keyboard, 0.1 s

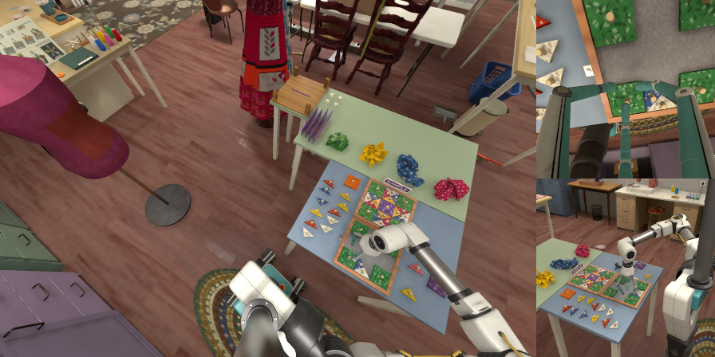R 397 969 117, 1 100 0, 31 0 -95, 38, tips 0 -26 199, 22 13 200, -22 12 200. Base. Camera 1033, -1 89 46, 100 1 0

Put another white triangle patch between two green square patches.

> a16 r1 w16 x1
